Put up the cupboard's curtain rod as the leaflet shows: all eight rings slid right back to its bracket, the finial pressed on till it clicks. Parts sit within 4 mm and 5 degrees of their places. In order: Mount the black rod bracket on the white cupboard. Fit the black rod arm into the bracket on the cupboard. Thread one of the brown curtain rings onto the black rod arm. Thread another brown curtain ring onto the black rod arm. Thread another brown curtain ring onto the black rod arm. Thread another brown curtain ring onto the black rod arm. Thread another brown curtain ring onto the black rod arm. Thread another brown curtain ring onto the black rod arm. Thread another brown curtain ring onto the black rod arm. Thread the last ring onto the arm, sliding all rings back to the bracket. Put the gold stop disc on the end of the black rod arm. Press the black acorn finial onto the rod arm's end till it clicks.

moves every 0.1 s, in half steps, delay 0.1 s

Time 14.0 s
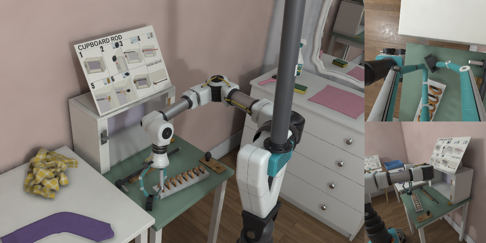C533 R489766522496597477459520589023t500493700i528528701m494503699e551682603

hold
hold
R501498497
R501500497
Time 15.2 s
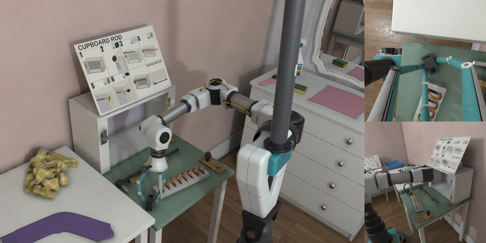C533 R489773522498597476459521589025t500493700i537521700m494503699e550686602

hold
hold
hold
Ri486492500
hold
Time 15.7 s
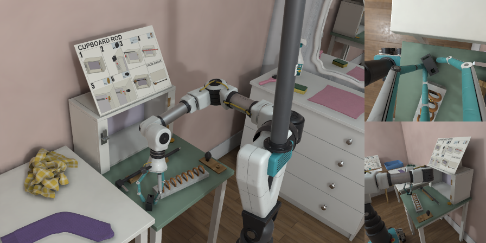C533 R489773522498597477459520589025t500493700i536521700m494503699e550686602

Ri488493499
Rt500502499i487492498m502500500
Ri484491497m503501500
Rt500504498m504502500
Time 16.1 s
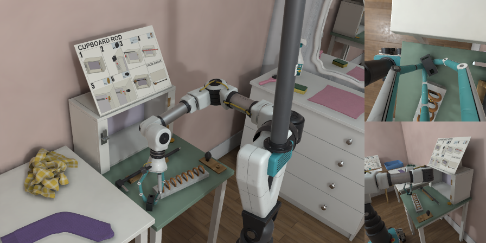C533 R489773522498597477459520589019t500492700i527516701m493502700e550686602

Rt500506497m506503499
Rt500507497m507503499
Rt500508497m508504498
hold
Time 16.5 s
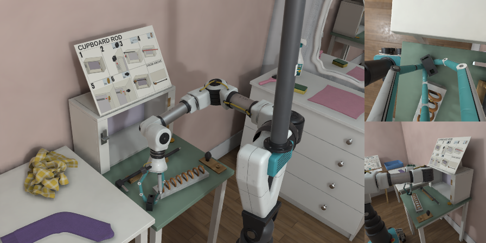C533 R489773522498597477459520589018t500493699i527516701m494503700e550686602

hold
hold
R499496498
R499492498500498500500
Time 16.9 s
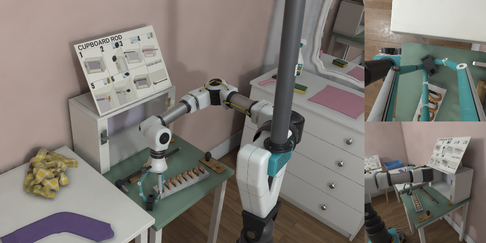C533 R489773522498597477459520589018t500494699i528516701m494504700e550686602

R499484498
R501462497
R501436497
R499418498
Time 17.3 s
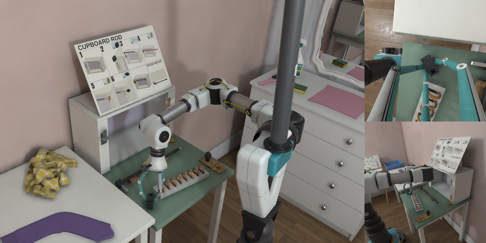C533 R489770522498597476458521589018t500495698i528517702m494505700e550685602

R497412499500502500500e503452505
R491416504502508499500e502452503
R484420508503518498500e500452500
R475428512504530495500e498452497
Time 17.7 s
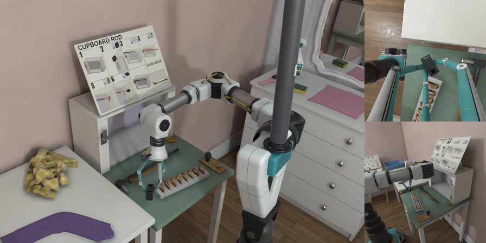C533 R488757523497597477460520590018t500495698i528517702m494505700e550678603

R470436516506540494500e492458491
R465442519507546493500e491458490
R461446521507550493500e488458486
R460448522508552494500
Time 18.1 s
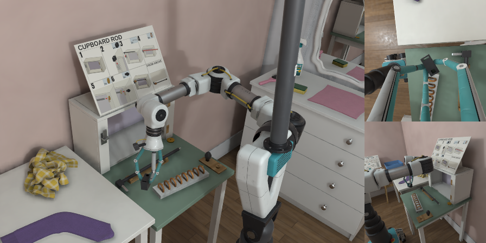C533 R483748526496598480481519596018t500495698i528517702m494505700e549671602

R458448523507552496500
R458450523508552497500
R456450525508552497500
R456450525508552497500
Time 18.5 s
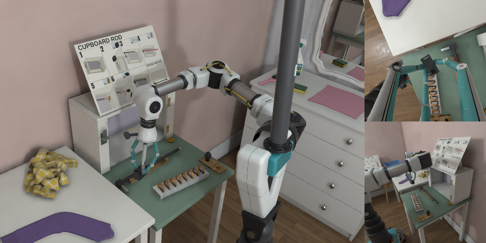C533 R476740530494599485509515598018t500495698i528517702m494505700e547664599

R458450523506552498500
R458450523506552498500
R458450523506554501500
R456450525506554501500
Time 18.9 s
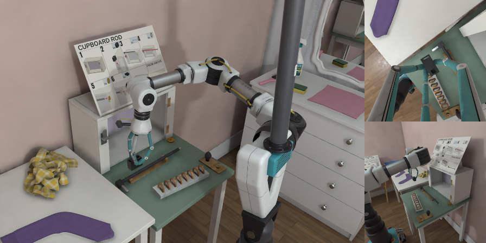C533 R469732535492599491537512592018t500495698i528517702m494505700e545658596

R458450523506552501500
R458450523506552501500
R458450523504552502500
R457450522505552504500
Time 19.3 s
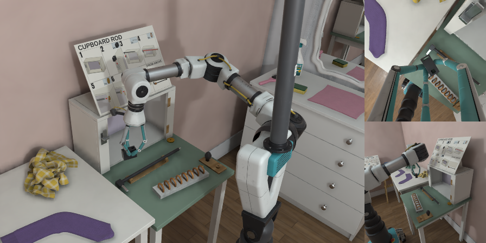C533 R462725539490599496562510578018t500495698i528517702m494505700e543653593

R456448525505552504500
R458450523505552504500e485464467
R458450523503554505500
R458454523503554505500
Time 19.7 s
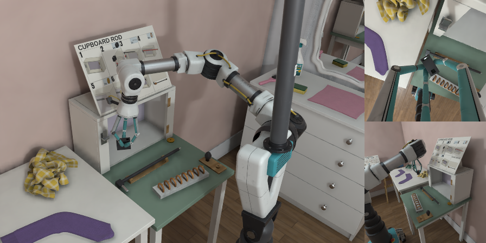C533 R455718544488599501581509558018t500495698i528517702m494505700e541648588

R459456525504552507500
R461464524504552507500
R462468523503552508500
R465476523503552508500
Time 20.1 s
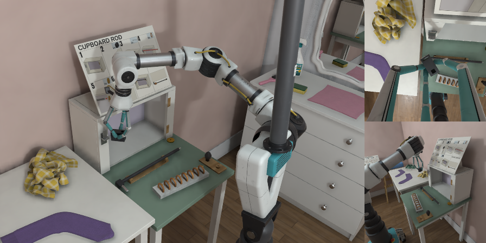C533 R448711548486599506594511532018t500495698i528517702m494505700e539643583

R466482525502552511500
R466488525502552511500
R468492524502552511500
R469496526502552511500
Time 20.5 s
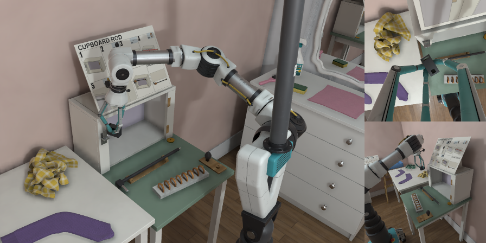C533 R443709553484598511599516505018t500495698i528517702m494505700e537641579

R470498523502548511500
R478498517501536509500
hold
hold
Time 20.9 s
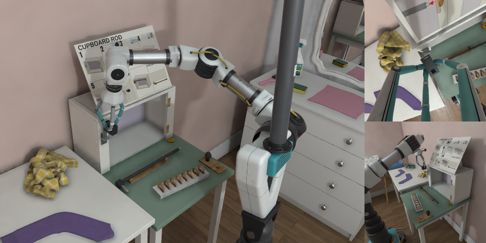C533 R438709557482597516596521481018t500495698i528517702m494505700e535641576

hold
hold
hold
R497500502501502497500
R491504508502504496500
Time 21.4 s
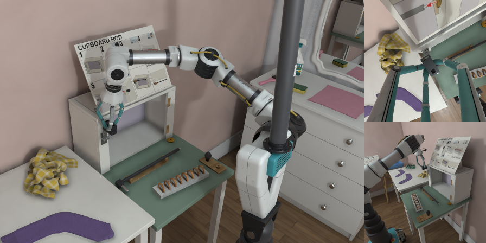C533 R438709558482597516595521479018t500495698i528517702m494505700e535641576

R486508512503504493500
R485510513503506493500
R483508514503506493500
R485508513503506493500
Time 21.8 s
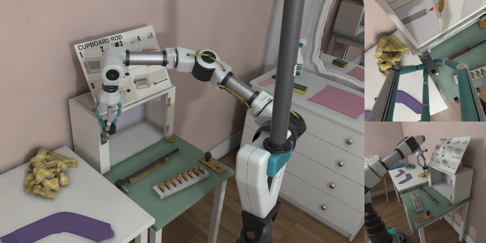C533 R436710560486597518595518476018t500495698i528517702m494505700e532643574

R490504509504504495500
R495502503
hold
R501498497
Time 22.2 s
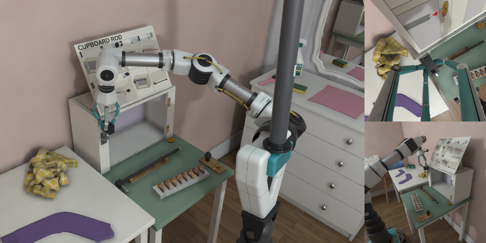C533 R434712562489598519595516475018t500495698i528517702m494505700e529645570

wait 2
R501500497501500502500
R499502496501500504500
R501506497
R501512497
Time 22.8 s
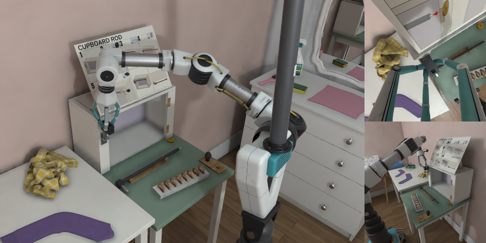C533 R434712562488597520595517475018t500495698i528517702m494505700e529645570

R501522497501500502500
R501532497
R501540497
R500544500
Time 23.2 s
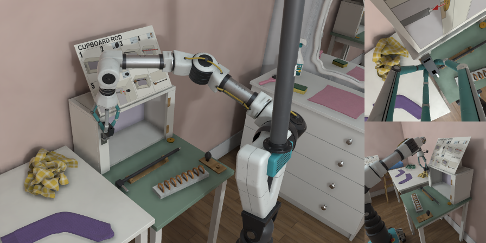C533 R434715561487597520595518475017t500497698i528518702m494506700e529646571

R498540501
R498530501
R500518500
hold
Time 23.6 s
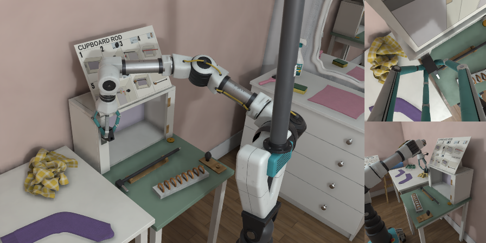C533 R434721562487597520595518475017t500497697i528519702m494506700e529648573

hold
hold
R502496496
R508492490
R524492474
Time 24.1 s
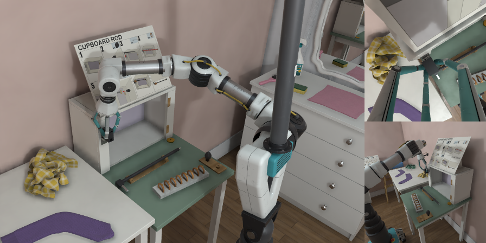C533 R434722562487597520595518475017t500497698i528517702m495506700e529649573

R544494458
R565506442495500496500
R577520436491500490500e522490526
R590536432485500481500
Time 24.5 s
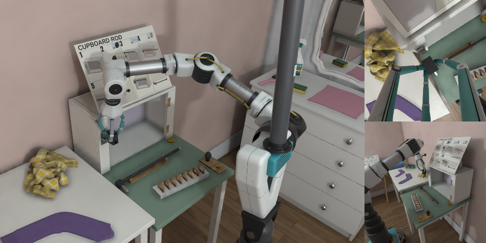C533 R441722556487597519595517475017t500497698i529517702m495506700e532646575

R594546432481500479500
R600552430479500476500
R600558430478500474500
R596564431478500474500
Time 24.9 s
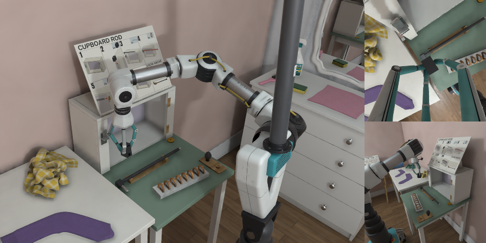C533 R456730545498600510596505474017t500497698i529517702m495506700e535647580

R588570431478500474500
R577578431476500475500
R566588434476500475500
R551598437476500475500
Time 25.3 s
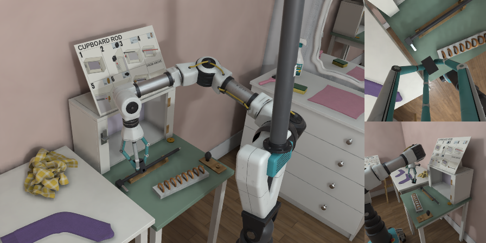C533 R471741533511599497596488474017t500497698i529517702m495506700e535655585

R539606443476500475500
R526604453476500475500
R516596467477500477500
R508586480477500477500
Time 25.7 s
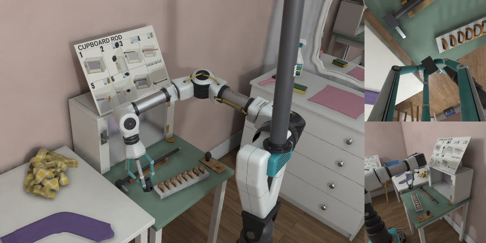C533 R478757524525596485593472477017t500497698i529517702m495506700e532669585

R502576492478500478500
R501552497484500484500
R499528498
hold
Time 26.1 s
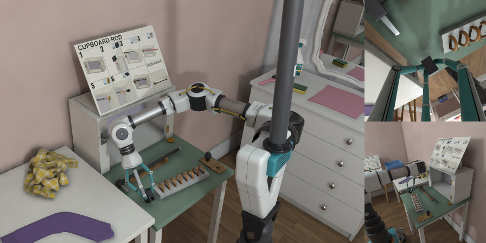C533 R479769522535590474589460481017t500497698i529517702m495506700e530682583

hold
hold
hold
R501506497
R499512498
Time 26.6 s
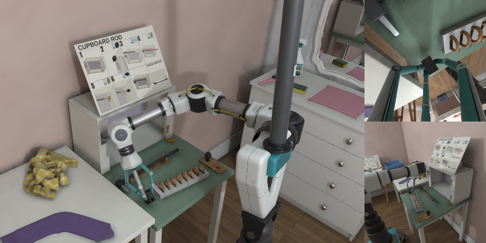C533 R479769522536590474589459481017t500497698i529517702m495506700e530684582

R497514502
R492512506
R490510509
R488510511
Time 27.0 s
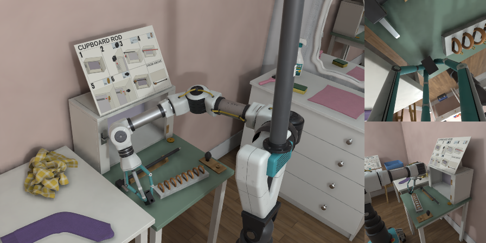C533 R478772523536590474589459481017t500497698i529517702m495506700e530685582

R486510512
R485512510
R487516509
R488516508
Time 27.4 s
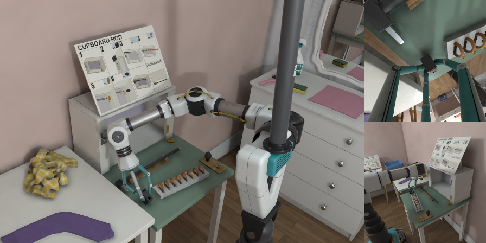C533 R476773525536590474589459481017t500496698i528517702m495506700e529686580

R492512506
hold
hold
hold
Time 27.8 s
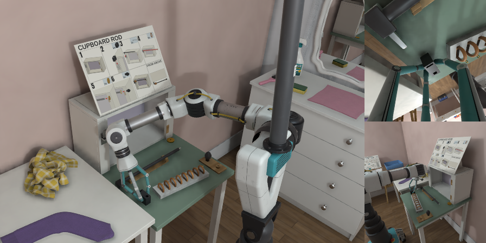C533 R474775526536590474589459481017t500496698i529517702m495506700e528688579

hold
Rt500491503i510506500m499495499
Rt500486505i515509500m499493499
Rt500484505i515509500m499492499
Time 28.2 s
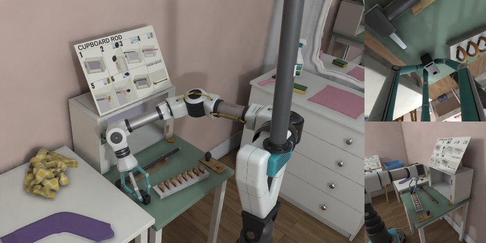C533 R474775526536590474589459481023t500491700i532519702m494503699e528688579

Rt500499500i504502499m500499500
Rt500508498i496497499m501504501
Rt500511497i494496499
Ri496498499
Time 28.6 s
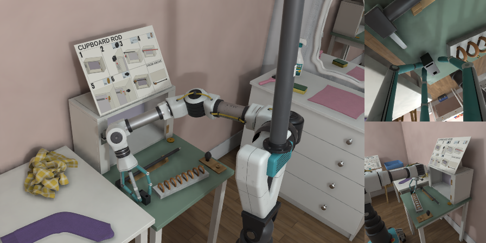C533 R474775526536590474589459481029t500489701i539523701m494501699e528688579

Rt500503499i498499499m500501500
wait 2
R503496493509498510500
R503494491517498522500e508458516
R505492487526498531500
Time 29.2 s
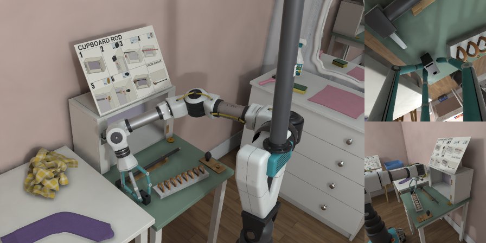C533 R474775526535590475589460481025t500493700i536521700m494503700e528688580

R508490487526498535500
R512490485526496535500
R513490487526496535500
R514490488527496537500
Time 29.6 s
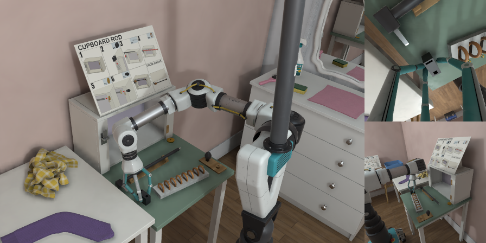C533 R474775526518598488595479478025t500493700i536521700m494503700e530678583

R513490487527498537500
R513492487529498536500
R514494488528498534500
R513496491525498529500
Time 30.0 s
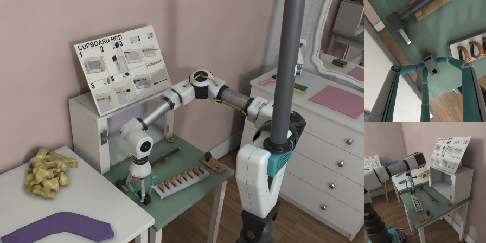C533 R474774525498600503597502478025t500493700i536521700m494503700e531667583

R511496495521498524500
R507498496514498517500
hold
hold
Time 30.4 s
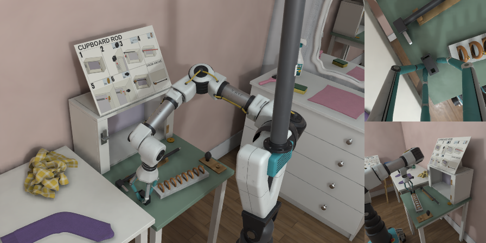C533 R475773525484598515596519480025t500493700i536521700m494503700e530660579

R502498499
hold
hold
Ri489493500
Ri486492500
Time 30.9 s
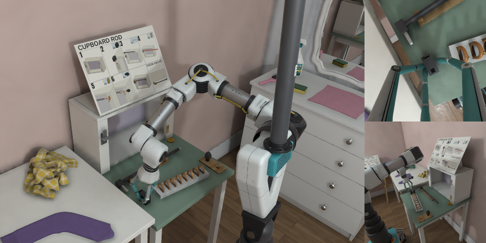C533 R475773525482597516596521481025t500493700i536521700m494503700e530659579

Ri487493500
Rt500501500i486492499
Rt500503499i485491497m502501499
Rt500504498m503502499
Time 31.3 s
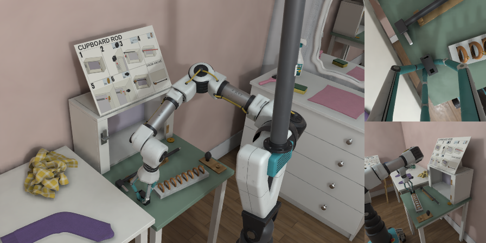C533 R475773525482597516596521481019t500492700i527516701m493502700e530659579

Rt500506498i486492497m505503499
Rt500507497m506504498
Rt500508497m508504498
hold
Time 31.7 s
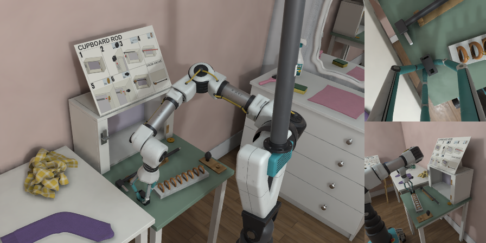C533 R475773525482597516596521481018t500493699i527516701m493503699e530659579

hold
R501498497
R501496497
R501492497
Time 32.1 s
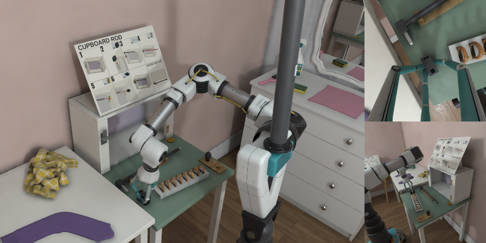C533 R475773525482597516596521481018t500494699i528517701m494504699e530659579

R501484497
R501460497
R499434498e516458506
R497414499
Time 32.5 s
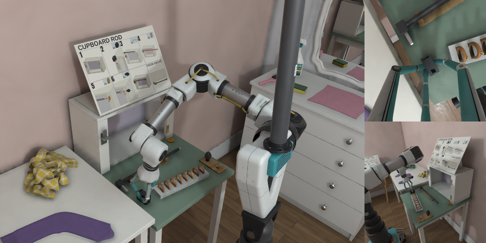C533 R475771525482597516596521481018t500495699i528517702m494505699e530658579

R495404503
R487400509
R475396520
R459392532
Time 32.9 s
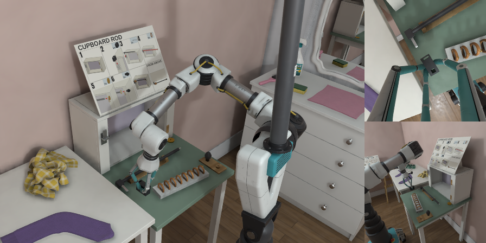C533 R475758526482597516596521481018t500495699i528517702m494505699e534649580

R444388545
R435386554
R429384560
R428384561
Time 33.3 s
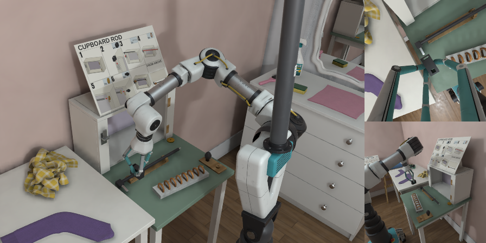C533 R467741532482597516596521481018t500495699i528517702m494505699e538644582

R426384562
R426386562
R426394562
R428410561
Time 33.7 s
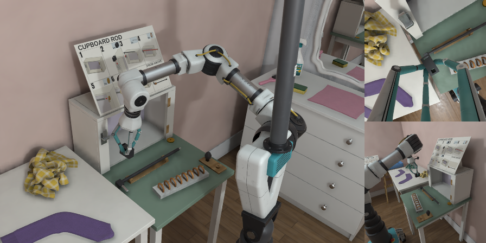C533 R455723542482597516596521481018t500495699i528517702m494505699e540640582

R428430561
R430456561
R436478560
R454490543
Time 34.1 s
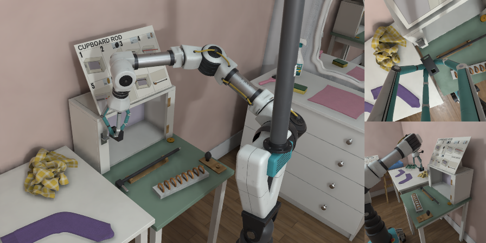C533 R444711552483597516596520481018t500495699i528517702m494505699e537640579

hold
hold
hold
hold
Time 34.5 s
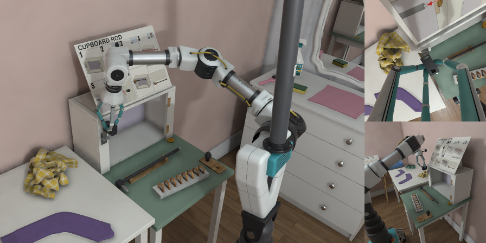C533 R438710558482597516596521481018t500495699i528517702m494505699e535642577

hold
R492500503503504498500
R486504507506508494500
R480506509506512491500
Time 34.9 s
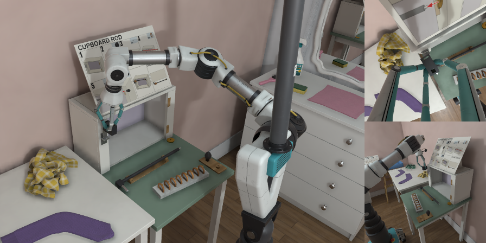C533 R437710559483597517596521480018t500495699i528517702m494505699e534642577

R480508509505512489500
R484506508504510492500
R488506508504506495500
hold
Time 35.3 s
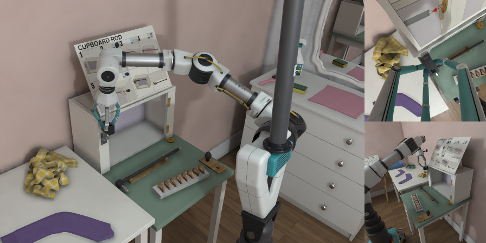C533 R434712561489597520595516475018t500495699i528517702m494505699e529644570

R497500502
hold
hold
hold
hold
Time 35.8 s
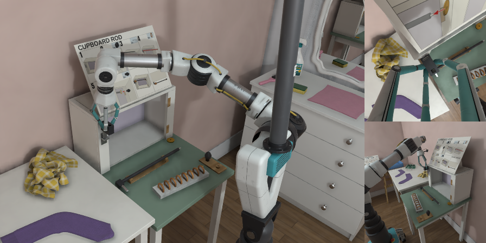C533 R434712562490597521595516474018t500495699i528517702m494505699e528645569

R502500496
R502502496
R502506496
R501508497
R501508497
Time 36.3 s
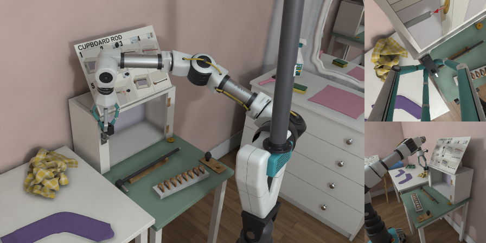C533 R434713562490597521595516474018t500495699i528517702m494505699e528645569

hold
hold
hold
hold
R502504496
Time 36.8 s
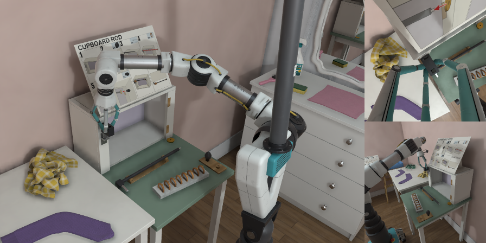C533 R434714562490597521595516474018t500495699i528517702m494505699e528646569

R504510495503500501500
R504520495
R502526496
R502532496
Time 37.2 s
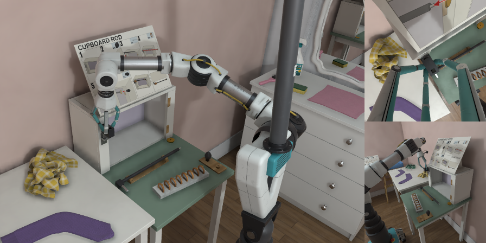C533 R434716562489597522595516474018t500495699i528517702m494505699e528646570

R501532497e495512503
R501528497
R501518497
R501510497
